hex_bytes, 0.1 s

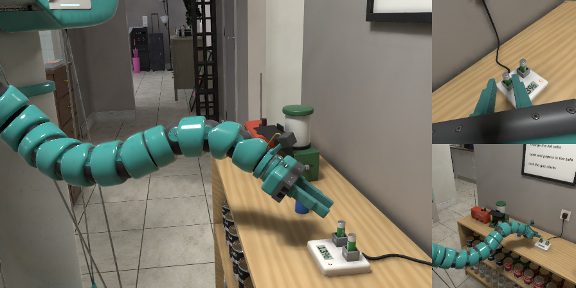R 203 371 731, 77 51 -38, -44 0 -90, 28. Camera 464, -1 30 95, 100 3 0

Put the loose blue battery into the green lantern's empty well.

7BF73774584C8317CDAA9
